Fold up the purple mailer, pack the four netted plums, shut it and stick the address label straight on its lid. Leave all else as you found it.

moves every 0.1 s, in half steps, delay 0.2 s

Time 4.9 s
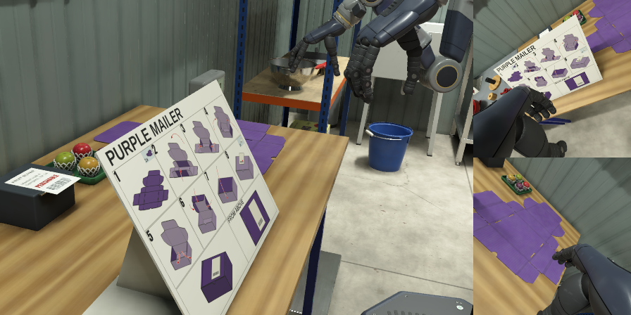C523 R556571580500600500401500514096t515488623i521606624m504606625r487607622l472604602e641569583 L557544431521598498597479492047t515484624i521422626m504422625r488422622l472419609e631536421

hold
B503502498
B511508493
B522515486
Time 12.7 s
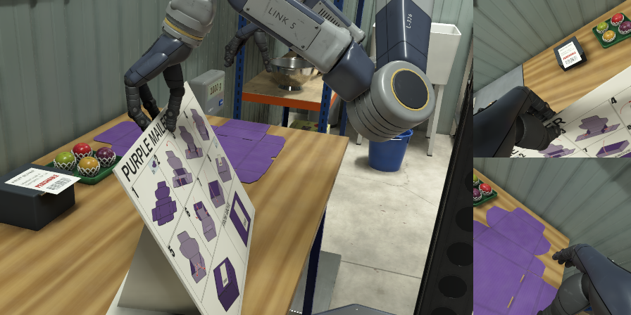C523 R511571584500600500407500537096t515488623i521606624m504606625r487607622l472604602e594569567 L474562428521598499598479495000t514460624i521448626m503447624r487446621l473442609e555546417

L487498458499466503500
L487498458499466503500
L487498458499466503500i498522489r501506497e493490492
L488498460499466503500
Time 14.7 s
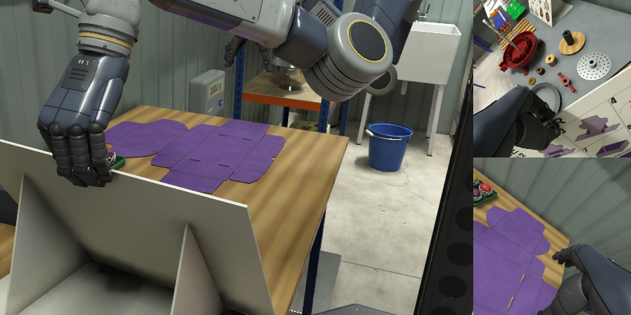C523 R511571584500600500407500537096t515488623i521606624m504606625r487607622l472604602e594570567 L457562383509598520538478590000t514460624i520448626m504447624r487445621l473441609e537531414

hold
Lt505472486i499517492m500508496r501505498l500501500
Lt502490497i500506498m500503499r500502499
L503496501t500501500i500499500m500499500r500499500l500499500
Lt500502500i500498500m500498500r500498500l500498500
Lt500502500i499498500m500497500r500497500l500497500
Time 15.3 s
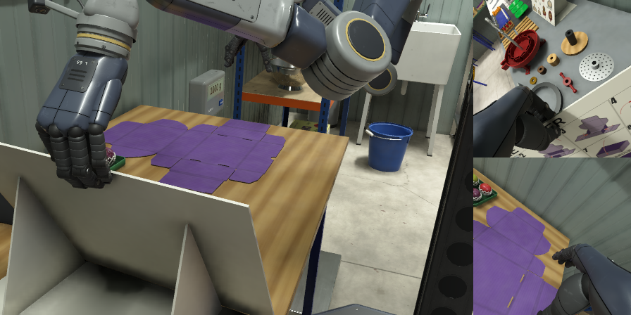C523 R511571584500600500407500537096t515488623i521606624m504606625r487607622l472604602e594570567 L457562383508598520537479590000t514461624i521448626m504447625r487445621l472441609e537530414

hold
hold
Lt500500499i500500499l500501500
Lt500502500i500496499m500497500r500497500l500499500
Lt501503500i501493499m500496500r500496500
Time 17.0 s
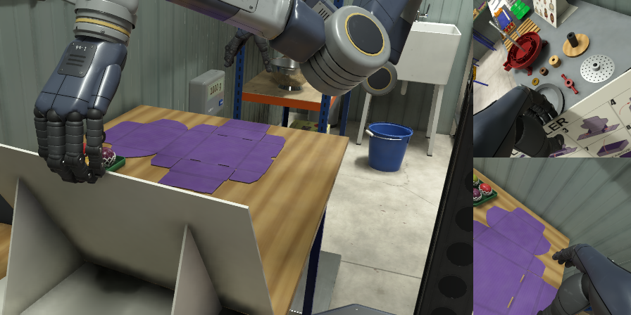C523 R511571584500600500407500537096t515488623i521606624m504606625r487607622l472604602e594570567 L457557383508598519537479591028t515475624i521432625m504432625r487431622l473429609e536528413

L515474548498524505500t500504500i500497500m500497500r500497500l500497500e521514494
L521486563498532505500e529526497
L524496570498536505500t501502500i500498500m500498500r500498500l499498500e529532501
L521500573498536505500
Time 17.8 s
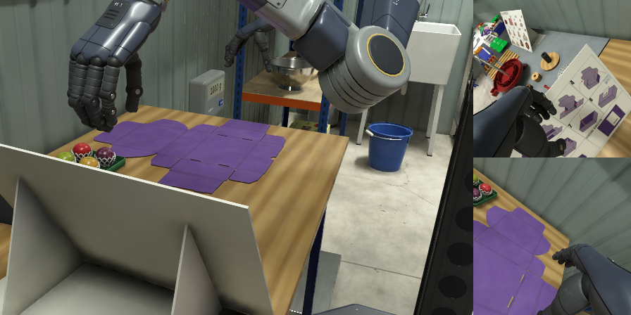C523 R511571584500600500407500537096t515488623i521606624m504606625r487607622l472604602e594570567 L462549404508599513569485571042t515481624i521425625m504425625r487424622l472422609e544535413

L523500573498536505500t500502500i500498500m500499500r500498500l500498500
L523502573498538505500l500499500
L521502573498538505500m500498500l500499500
L521500573497538503500l500499500
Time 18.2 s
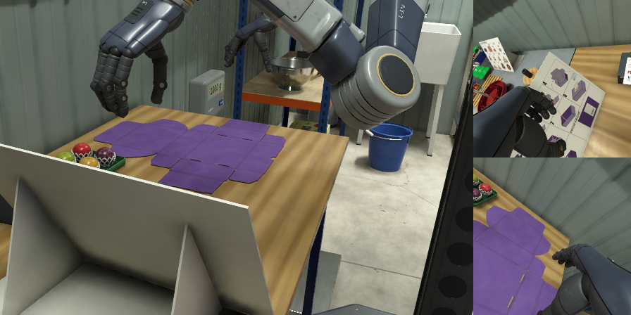C523 R511571584500600500407500537096t515488623i521606624m504606625r487607622l472604602e594570567 L467550419507599508587490549044t515483624i521424625m504424625r487423622l473421609e549541415

L520500572498536505500t500502500i500499500m500498500r500499500l500498500e510512509
L523502573500536504500e512512508
L523502573500538504500i500498500m500498500r500498500e508514510
L523504573498538505500l500499500e505516513
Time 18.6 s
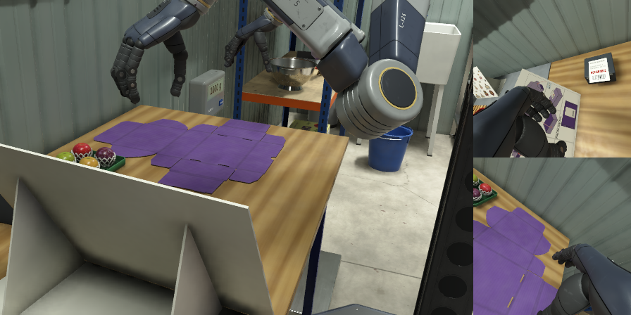C523 R511571584500600500407500537096t515488623i521606624m504606625r487607622l472604602e594569567 L471550435505600503597495522048t515484624i521422625m504422625r487422622l473419609e552546418

L522506575498536505500t500502500i500498500r500498500l500498500e503514514
L521508578499538503500
L521510578499538503500t500502500i500498500m501498500r500498500l500498500
L521514578499538503500
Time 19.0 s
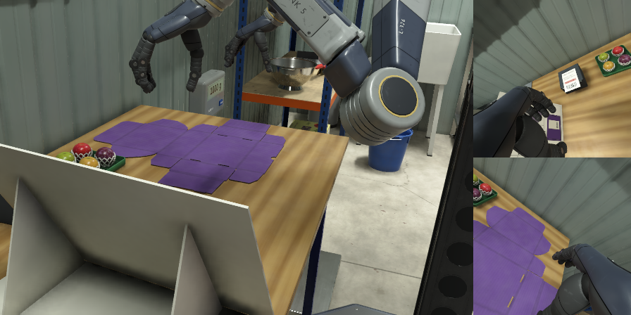C523 R511571584500600500407500537096t515488623i521606624m504606625r487607622l472604602e594569567 L475552451502600501600498494051t515486624i521420625m503420625r487420622l473417609e553549420

L521516580499536503500t500502500i500498500m500498500r500498500l500498500
L521518580499536503500l500499500e493508514
L520520582499538503500t500502500i500498500m500498500r500498500l500499500e489506511
L518522583501538502500l500499500e484506515
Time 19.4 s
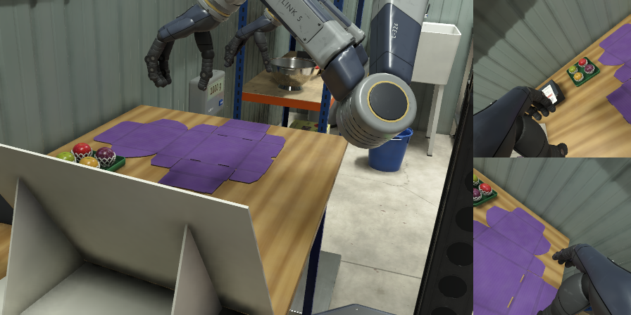C523 R511571584500600500407500537096t515488623i521606624m504606625r487607622l472604602e594569567 L479555468500600499594500466055t515488624i521418625m504418625r487418622l473415609e552552424

L518522583501538502500t501502500i500498500m500498500r501498500l500498500
L518522583501538502500i500498500
L520522582500538500500t500503500i500497500m500498500r500497500
L520524582500538500500r500498500l500499500
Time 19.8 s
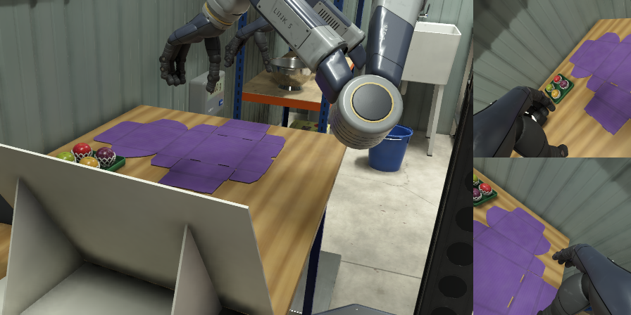C523 R511571584500600500407500537096t515488623i521606624m504606625r487607622l472604602e594570567 L483560486498600499580501440059t515490624i521416625m504416625r487416622l473413609e549553427

L518524583499536503500t500503500i500498500m500497500r500498500e466496518
L519522585501536502500l500499500e463492519
L518522583501538502500t500502500i500498500m500498500r500498500
L518524581501538502500l500499500
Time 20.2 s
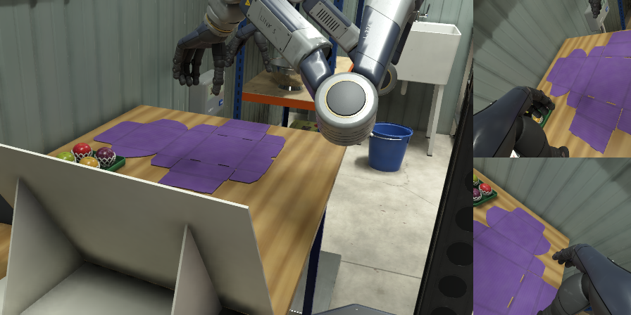C523 R511571584500600500407500537096t515488623i521606624m504606625r487607622l472604602e594570567 L486565505497600499560500420064t515493624i521414625m504414625r488413622l473411609e543553431

L520522582501538502500t500502500i500498500m500498500r500497500l500498499
L520522582499536503500r500498500
L520524582499536503500t500503500i500498500m500497500r500498500l500498499
L518524583501538502500t500502500e451482544
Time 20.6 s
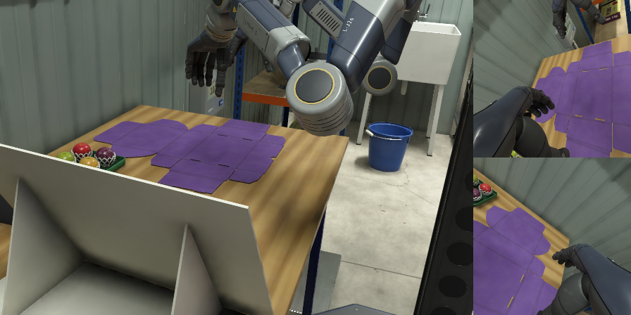C523 R511571584500600500407500537096t515488623i521606624m504606625r487607622l472604602e594569567 L490571523496600499534501406068t515495624i521412625m504412625r488411622l473410609e534552438

L518522581500538500500t500502500i500498500r500498500l499495498
L518522581500538500500
L518520577501534502500t500501500
L512512547501520502500
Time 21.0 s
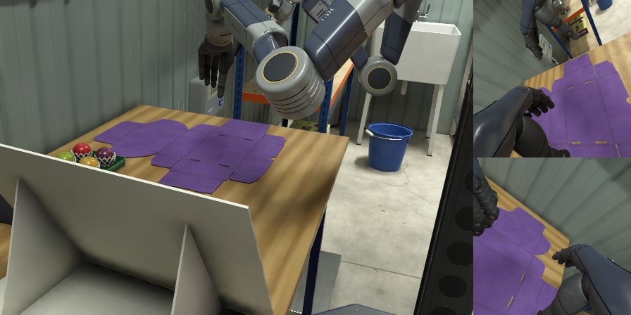C523 R511571584500600500407500537096t515488623i521606624m504606625r487607622l472604602e594570567 L493576542495600499506500400073t515497624i521410625m504409625r488409622l473411609e523548448

hold
hold
L503498497
hold
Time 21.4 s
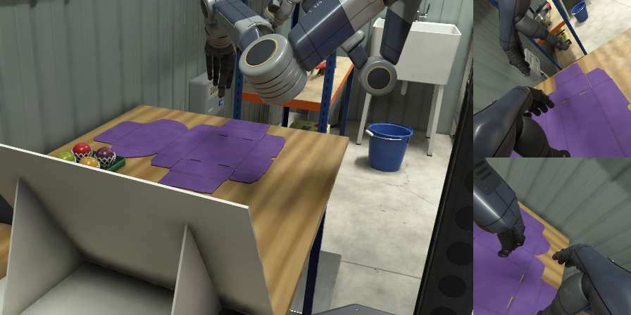C523 R511571584500600500407500537096t515488623i521606624m504606625r487607622l472604602e594570567 L495579553495600500489499401074t515498624i521409625m504409625r488408622l473410609e518546456

hold
L500500500
hold
hold
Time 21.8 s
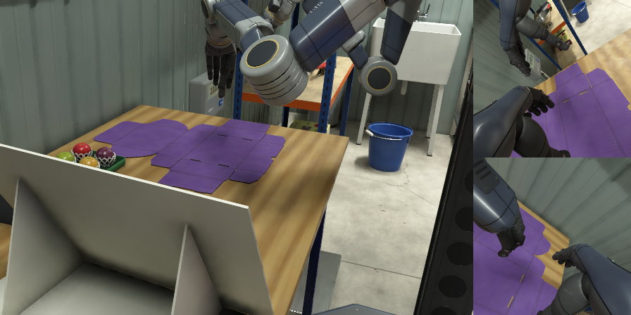C523 R511571584500600500407500537096t515488623i521606624m504606625r487607622l472604602e594570567 L496579552495600500489500401074t515498624i521409625m504409625r488408622l473410609e518546456

hold
Rt505503501i500503499
Rt534524502i501513494m500508499r500503499
Rt557554489i503522488m500522494r499512496l498504497
Rt552580469i505531477m500535486r497525488l494507495
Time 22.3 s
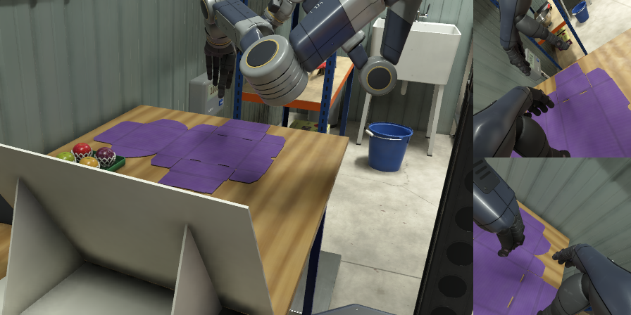C523 R511571584500600500407500537096t516489623i521606624m504606625r487607622l472604602e594570567 L495579552495600500490500401074t515498624i521409625m504409625r488408622l473410609e518546456

Rt514587454m500532484r496527484l491513489
Rt484565462m501521486r497519487l491516486
Rm501512489r498510492l494511489
Rt488512493i501501499m500505495r499504496l497505494
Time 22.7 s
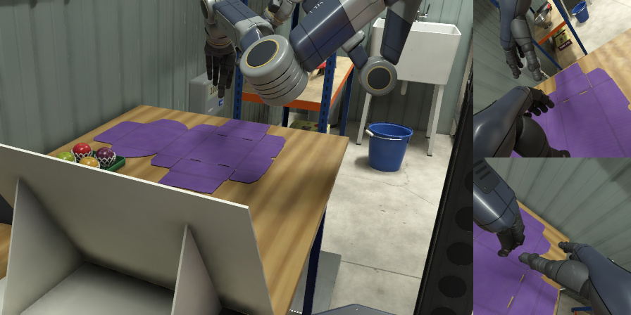C523 R511571584500600500407500537055t579568597i525635606m504641613r485630611l467609599e594570567 L495579552495600500490500401074t515498624i521409625m504409625r488408622l473410609e518546456

Rt495498504i502498501m500478515r500492506
Rt493489513i503488510m500419518r503451519l502478512
Rt486482516i503483512m501393479r506408497l510437507
Rt477483512i502483511m501421442r506412451l516421475
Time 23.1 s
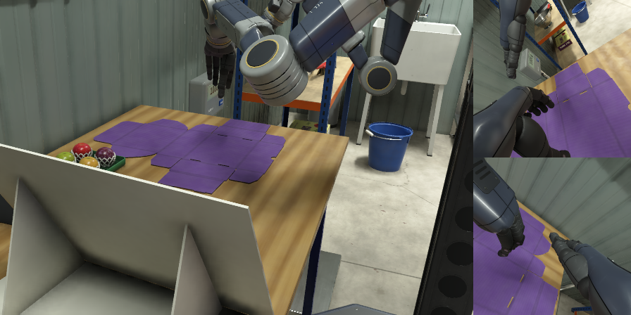C523 R511571584500600500407500537025t558601577i527636605m504647608r483638605l462618591e594570567 L495579552495600500490500401074t515498624i521409625m504409625r488408622l473410609e518546456

Ri501489506m501469445r503452441l511447453
Rt489494503r501489463l507484458
Rt498496500i500498500m500500493r501500490l503500482
Rt500497501r500500494l501501494
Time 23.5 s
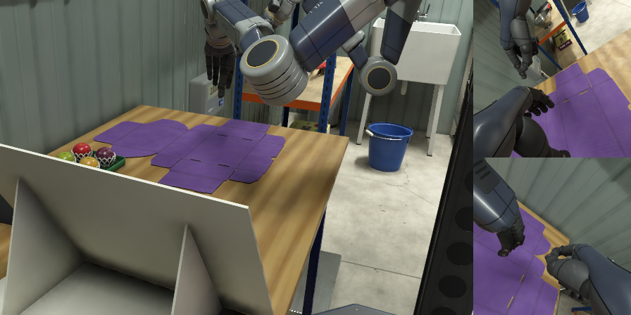C523 R511571584500600500407500537000t535582594i529613621m505540571r490537572l476537574e594570567 L495579552495600500490500401074t515498624i521409625m504409625r488408622l473410609e518546456

Rt501498500l501500498
R499498498500498500500i500503498r500500498
R496496495500494500500r500500499
R493494494500488500500
